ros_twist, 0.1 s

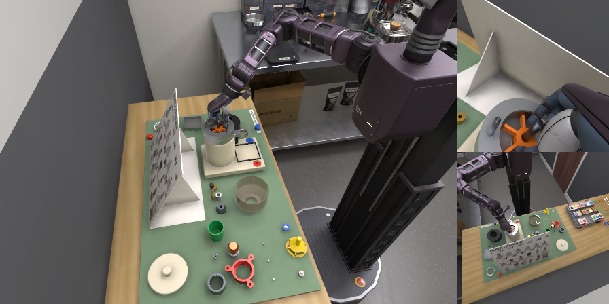R 517 -212 1006, 1 23 -97, 100 1 1, 18, tips 12 18 105, 13 60 106, 5 36 62, -8 34 54, -18 33 49. Base. Camera 595 539 1665, -10 -68 -73, -99 17 -2

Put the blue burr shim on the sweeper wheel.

twist: {linear: {x: -0.002, y: -0.001, z: 0.106}, angular: {x: 0.00, y: 0.00, z: 0.00}}
gripper: {position: 0.019}
thumb: {thumb_x: 0.000, thumb_y: 0.000, thumb_z: 0.000}
index: {index_x: 0.000, index_y: 0.000, index_z: 0.000}
middle: {middle_x: 0.000, middle_y: 0.000, middle_z: 0.000}
ring: {ring_x: 0.000, ring_y: 0.000, ring_z: 0.000}
little: {little_x: 0.009, little_y: -0.010, little_z: 0.009}
cmd_vel: {linear: {x: 0.000, y: 0.000}, angular: {z: 0.00}}
